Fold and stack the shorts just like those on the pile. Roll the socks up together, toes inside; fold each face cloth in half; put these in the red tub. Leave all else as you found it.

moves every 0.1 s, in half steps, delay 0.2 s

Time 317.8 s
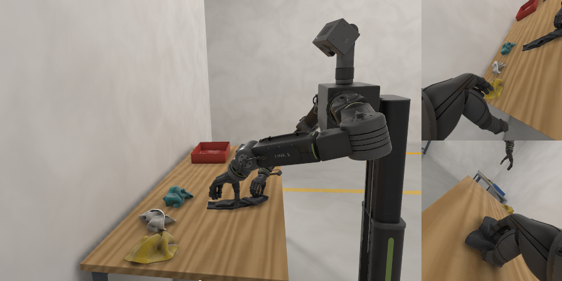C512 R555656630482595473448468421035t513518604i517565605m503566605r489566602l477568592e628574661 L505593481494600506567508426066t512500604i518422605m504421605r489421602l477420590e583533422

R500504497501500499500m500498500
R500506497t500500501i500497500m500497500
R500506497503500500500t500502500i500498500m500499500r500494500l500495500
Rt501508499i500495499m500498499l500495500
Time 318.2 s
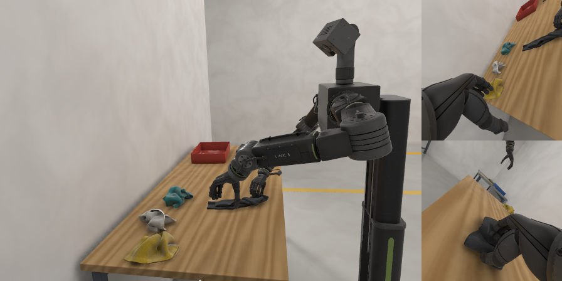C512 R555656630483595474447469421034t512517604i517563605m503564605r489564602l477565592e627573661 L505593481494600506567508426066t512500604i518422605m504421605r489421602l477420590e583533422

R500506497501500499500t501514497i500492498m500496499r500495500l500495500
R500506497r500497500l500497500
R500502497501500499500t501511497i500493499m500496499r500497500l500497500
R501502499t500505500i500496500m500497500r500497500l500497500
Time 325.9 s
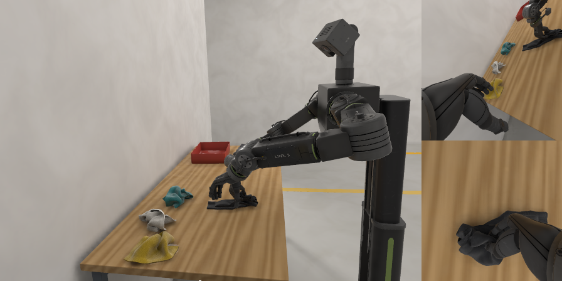C512 R533650615555571543443570457001t513536602i517550605m504551604r489547602l476548592e584577638 L505593481494600506567508426066t512500604i518422605m504421605r489421602l477420590e583534422

R490500498491510514500e524524497
R493500498491510514500e524526494
R492500500491510514500e524524494
R492500500491510514500
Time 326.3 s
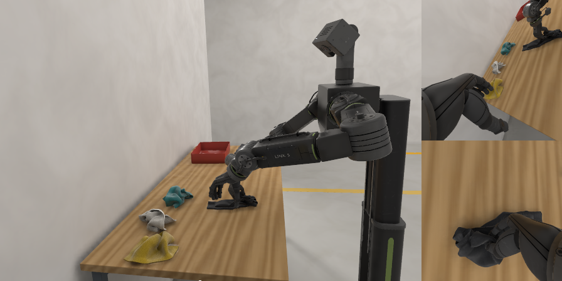C512 R531650614553577537437564457001t513536602i517550605m504551604r489547602l476548592e588580638 L505593481494600506567508426066t512500604i518422605m504421605r489421602l477420590e583534422

R490500498491510514500e520522492
R493502498492510512500e520522492
R496500498
R499500501497504506500m500497500
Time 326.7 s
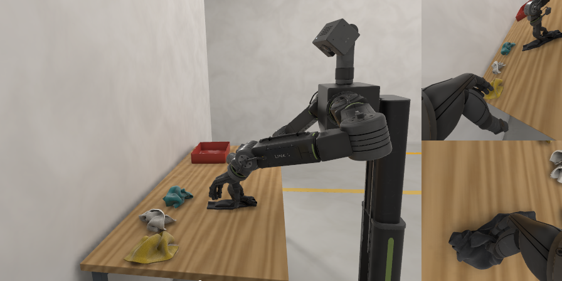C512 R529651614549582530430557458001t513536602i517550605m504551604r489547602l476548592e591584637 L505593481494600506567508426066t512500604i518422605m504421605r489421602l477420590e583533422

hold
hold
Ri500490497r500499500l500499500
hold
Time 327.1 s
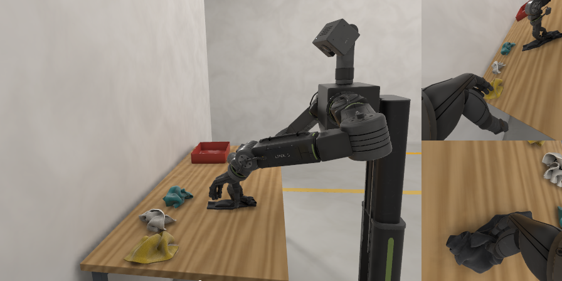C512 R529651614547584527427554458001t513536602i517550605m504550605r489547602l476548592e593585637 L505593481494600506567508426066t512500604i518422605m504421605r489421602l477420590e583533422

hold
R503498500499500501500t501506498i500494498m500499500r500501500l500502500
Rt500498500i500499499m500501500r500505500l500505500
R504498502497500503500t500489502i500505500m500504501r500508500l501507500
R504498502498502504500t500490502i500503500m499502500r500505500
R504498502497502506500t500486501i499508500m500505500r500507500l500507500
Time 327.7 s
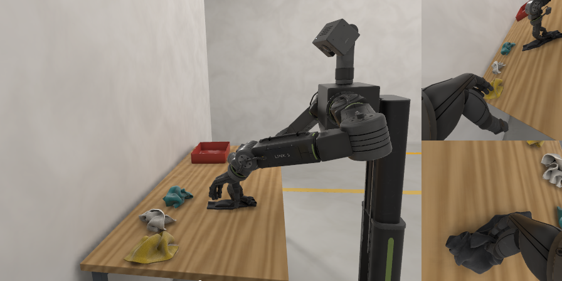C512 R529651614547584527427554458005t513533603i518550605m504552605r489550602l477551592e593585637 L505593481494600506567508426066t512500604i518422605m504421605r489421602l477420590e583533422

R504498502t500495500i500503500m500502500r500503500l500503500
R504498502496500504500t500494500i500506500m500505500r500506500l500506500
R504498502496500504500t500498500i500502500m500503500r500503500l500503500
R503498500497500506500t500496500i500504500m500505500r500505500l500505500
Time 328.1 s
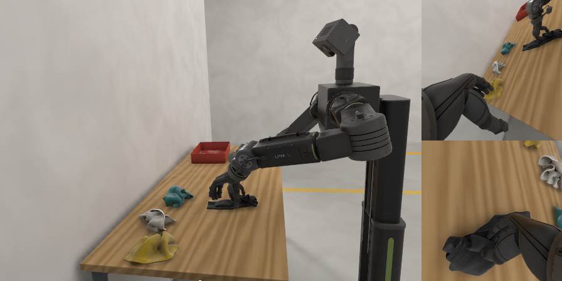C512 R529651614545586525425551458021t513522604i518556605m504556605r489556602l477557592e594585638 L505593481494600506567508426066t512500604i518422605m504421605r489421602l477420590e583533422

R500498500497500506500t500498500m500503500r500503500
R497496500497500506500t500496500i500504500m500504500r500504500l500504500
R496496501495500507500
R496496501495500507500t500496500i500503500m500503500r500503500l500503500
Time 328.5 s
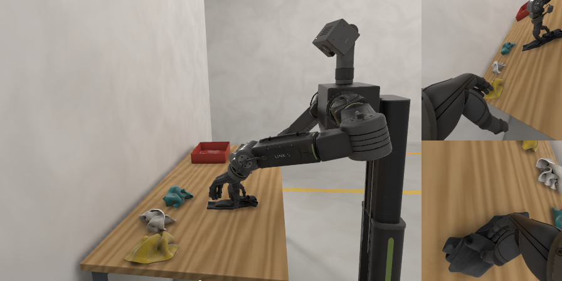C512 R529651613542587524424549457029t513519604i518560605m503560605r489561602l477562592e596585639 L505593481494600506567508426066t512500604i518422605m504421605r489421602l477420590e583533422

R496496501495500507500i500503500l500503500
R496498498495500507500t500497500i500503500m500503500r500503500l500503500
R496498498497500508500t500497500i500503500r500503500l500503500
R496498498497500508500t500497500i500503500m500503500r500503500l500503500
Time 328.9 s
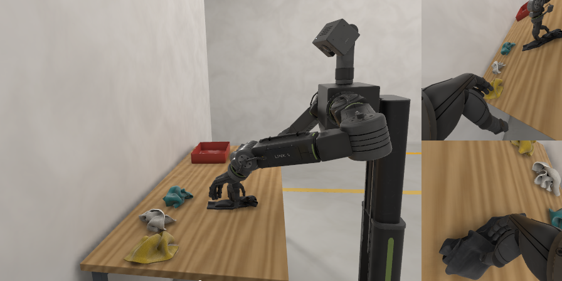C512 R528650613539589522422545456036t513515604i518564605m503563605r489564602l477566592e596585640 L505593481494600506567508426066t512500604i518422605m504421605r489421602l477420590e583533422

R496496501497500508500t500497500
R496494501494500511500t500497500i500503500m500503500r500503500l500503500
R496492501491500514500
R496490501491500517500t500497500i500503500m500503500r500504500l500503500
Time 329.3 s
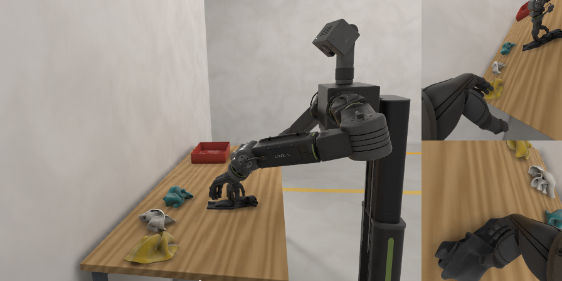C512 R526650613535592520420540455042t512512604i518567605m503567605r489567602l477569592e598585640 L505593481494600506567508426066t512500604i518422605m504421605r489421602l477420590e583533422

R494488503489500518500r500502500
R494488500489500518500t500496500i500503500m500504500r500503500l500503500
R496488501489500518500t500498500m500502500l500501500
R500482503488500522500t500497500i500503500m500503500r500503500l500502500e534508510
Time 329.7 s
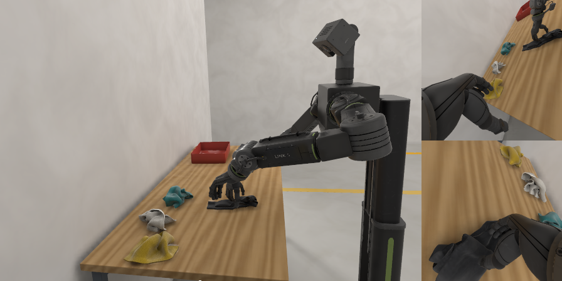C512 R525648613527595515417531453048t512509604i518570605m503570605r489570602l477572592e601586642 L505593481494600506567508426066t512500604i518422605m504421605r489421602l477420590e583533422

R506474503486500523500e545512510
R510468502486500526500t500497500i500502500m500502500r500502500l500502500e555518507
R513466505486500526500i500502500m500502500e558520504
R513466505486500526500t500498500i500502500m500502500r500502500l500502499e558522498
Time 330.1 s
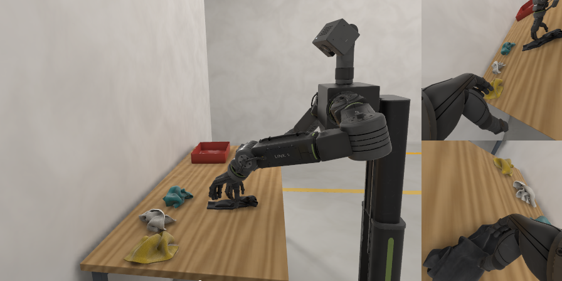C512 R525645613515599508414517451054t512506604i518572605m503572605r489573602l476575592e607587644 L505593481494600506567508426066t512500604i518422605m504421605r489421602l477420590e583533422

R513466505485500528500m500502500e558522495
R513466505485500528500t500498500i500502500m500502500r500502500l500502499e557514499
R513466505485500525500l500503499
R510474505489500518500
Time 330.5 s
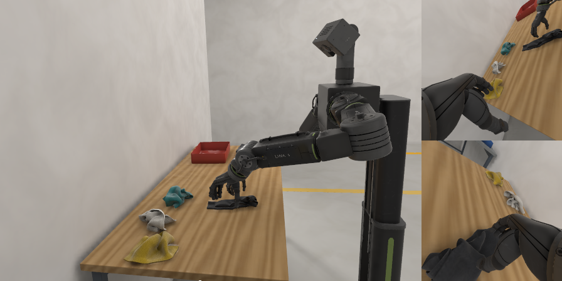C512 R526640613500600500413501451058t512504604i518574605m503575605r489575602l477574592e617590644 L505593481494600506567508426066t512500604i518422605m504421605r489421602l477420590e583534422

hold
hold
hold
hold
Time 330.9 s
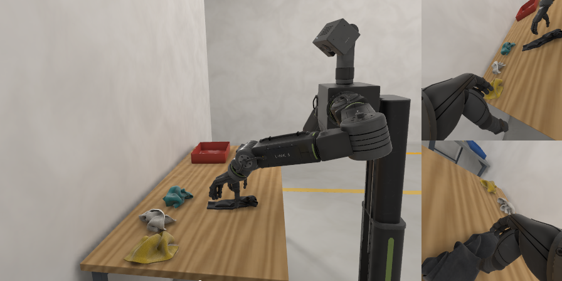C512 R526637613493600496413492451060t512503604i518575605m503575605r489576602l477577591e621590645 L505593481494600506567508426066t512500604i518422605m504421605r489421602l477420590e583533422

R507500502499500501500m500501500r500501500
R513500502497500506500t500498500i500501500r500502500l500502499
R522500504495500510500
R528500504492500512500i500502500m500502500
R535502506492500515500t500498500i500502500r500502500l499503499
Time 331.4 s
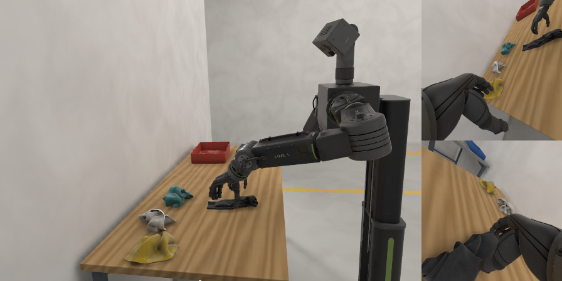C512 R527637613491599495413490451061t512503604i518576605m503576605r489577602l477577591e623590646 L505593481494600506567508426066t512500604i518422605m504421605r489421602l477420590e583533422

R539502507489500518500m500502500
R544504506488498522500t500498500i500502500m500502500r500502500l499504498
R545506508486498523500m500502500
R545508508485498525500t500497500i500503500m500503500r501503500l500503499
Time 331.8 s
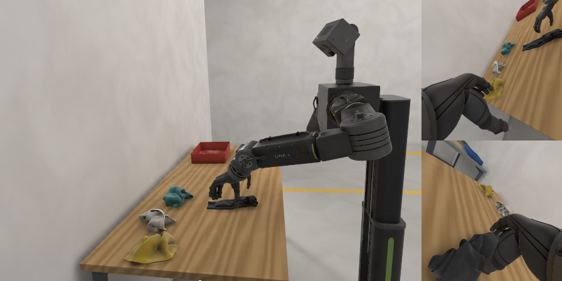C512 R532637614483598490415481451065t512501604i518578605m503578605r489579602l477579590e631589648 L505593481494600506567508426066t512500604i518422605m504421605r489421602l477420590e583533422

R544512506483498526500m500502500r501502500
R537514507483500529500t500496500i500504500m500503500r500504500l500505498
R531516507483500529500t501498500i500502500r500502500l500503499
R521520508488502525500t501498500i500502500m500502500r500502500l500502499
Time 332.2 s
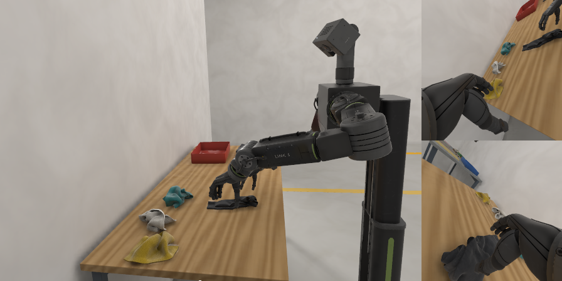C512 R538638614470594482419465452071t512498604i518581605m503581605r490581602l477581589e640586650 L505593481494600506567508426066t512500604i518422605m504421605r489421602l477420590e583533422

R514526506491502519500e524530461
R508532503
R504536502495500507500
R500540500t500501500
